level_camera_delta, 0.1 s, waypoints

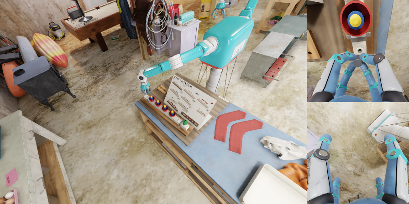R 638 613 1627, -2 100 0, -75 -1 -66, 126, tips 0 -73 123, 72 0 123, 0 72 123, -72 0 123. L -189 885 830, -1 100 1, -14 1 -99, 16, tips 0 14 123, 14 0 123, 0 -15 123, -15 0 123. Base. Camera 1849, -11 78 62, 99 14 0

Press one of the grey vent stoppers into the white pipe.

R500500500500501500500t500500500i500500500m500500500r500500500 L499506497501501499485t500492496i487499494m500512494r513499494 B500500500
